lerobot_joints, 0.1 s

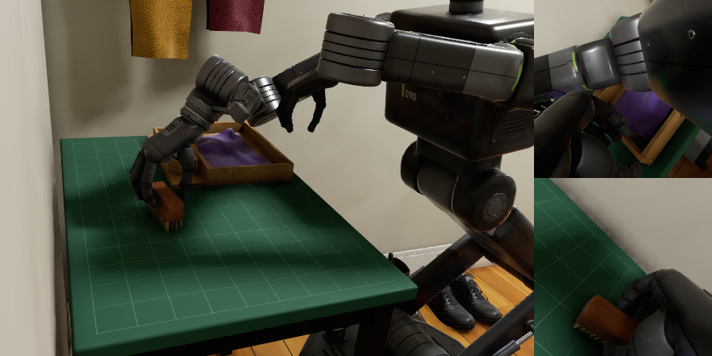R joints 67 12 -55 86 28 -85 43, 608 -27 47, 0 0 -100, 99 17 0, 40, tips 15 21 124, 21 76 125, 4 77 125, -12 78 122, -28 80 109. L joints 104 -10 -90 119 58 -97 106, 288 -167 122, 0 0 -100, -93 38 0, 32, tips 15 -23 124, 21 -70 126, 4 -70 125, -13 -71 122, -28 -72 110. Torso joints 190. Base. Camera 774 757 431, -38 -84 -39, -92 38 9
{"right_j1.pos": 67.3, "right_j2.pos": 12.3, "right_j3.pos": -55.0, "right_j4.pos": 85.5, "right_j5.pos": 28.0, "right_j6.pos": -84.9, "right_j7.pos": 43.1, "right_grip.pos": 42, "right_thumb_x.pos": 15.3, "right_thumb_y.pos": 21.5, "right_thumb_z.pos": 124.2, "right_index_x.pos": 21.2, "right_index_y.pos": 75.6, "right_index_z.pos": 125.4, "right_middle_x.pos": 4.1, "right_middle_y.pos": 77.1, "right_middle_z.pos": 125.1, "right_ring_x.pos": -12.4, "right_ring_y.pos": 77.7, "right_ring_z.pos": 121.6, "right_little_x.pos": -27.9, "right_little_y.pos": 79.8, "right_little_z.pos": 109.5, "left_j1.pos": 103.7, "left_j2.pos": -10.0, "left_j3.pos": -89.8, "left_j4.pos": 119.2, "left_j5.pos": 58.1, "left_j6.pos": -97.1, "left_j7.pos": 105.9, "left_grip.pos": 33, "left_thumb_x.pos": 14.7, "left_thumb_y.pos": -23.2, "left_thumb_z.pos": 124.3, "left_index_x.pos": 21.0, "left_index_y.pos": -70.2, "left_index_z.pos": 125.6, "left_middle_x.pos": 4.3, "left_middle_y.pos": -69.9, "left_middle_z.pos": 125.4, "left_ring_x.pos": -12.8, "left_ring_y.pos": -70.7, "left_ring_z.pos": 121.7, "left_little_x.pos": -27.6, "left_little_y.pos": -72.3, "left_little_z.pos": 109.5, "t1.pos": 189.7, "forward.pos": 0.0, "left.pos": 0.0, "turn_left.pos": 0.0}

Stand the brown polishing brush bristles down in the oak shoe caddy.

{"right_j1.pos": 67.4, "right_j2.pos": 12.3, "right_j3.pos": -55.0, "right_j4.pos": 85.6, "right_j5.pos": 28.0, "right_j6.pos": -85.0, "right_j7.pos": 43.1, "right_grip.pos": 35, "right_thumb_x.pos": 15.2, "right_thumb_y.pos": 24.1, "right_thumb_z.pos": 124.2, "right_index_x.pos": 21.2, "right_index_y.pos": 70.7, "right_index_z.pos": 125.4, "right_middle_x.pos": 4.1, "right_middle_y.pos": 72.2, "right_middle_z.pos": 125.0, "right_ring_x.pos": -12.4, "right_ring_y.pos": 72.5, "right_ring_z.pos": 121.6, "right_little_x.pos": -27.9, "right_little_y.pos": 75.9, "right_little_z.pos": 109.5, "left_j1.pos": 103.7, "left_j2.pos": -10.0, "left_j3.pos": -89.8, "left_j4.pos": 119.2, "left_j5.pos": 58.1, "left_j6.pos": -97.1, "left_j7.pos": 105.9, "left_grip.pos": 33, "left_thumb_x.pos": 14.9, "left_thumb_y.pos": -23.4, "left_thumb_z.pos": 124.3, "left_index_x.pos": 21.0, "left_index_y.pos": -70.2, "left_index_z.pos": 125.6, "left_middle_x.pos": 4.4, "left_middle_y.pos": -70.0, "left_middle_z.pos": 125.3, "left_ring_x.pos": -12.8, "left_ring_y.pos": -70.8, "left_ring_z.pos": 121.7, "left_little_x.pos": -27.6, "left_little_y.pos": -72.5, "left_little_z.pos": 109.5, "t1.pos": 189.7, "forward.pos": 0.0, "left.pos": 0.0, "turn_left.pos": 0.0}
